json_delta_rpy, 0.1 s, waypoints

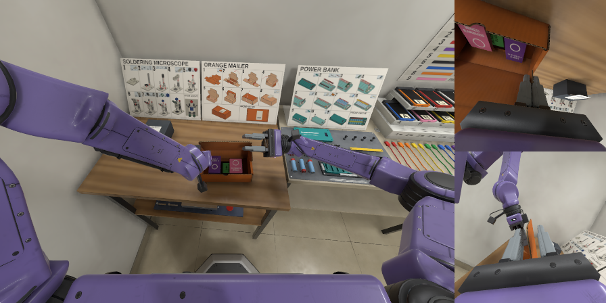R 491 -67 1025, -13 97 22, 86 0 51, 31. L 492 103 937, 64 3 -77, -8 100 -3, 6. Base. Head 0 52. Camera 125 0 1436, 62 0 -78, 0 -100 0

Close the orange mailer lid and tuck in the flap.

{"right": {"position": {"x": -0.7, "y": 8.3, "z": 1.3}, "rotation": {"roll": 0.1, "pitch": 0.0, "yaw": -0.5}}, "left": {"position": {"x": 1.2, "y": 0.0, "z": -0.2}, "rotation": {"roll": -0.1, "pitch": 0.5, "yaw": 0.0}, "grip": 0.00}, "head": {"pan": 0.7, "tilt": -0.3}}
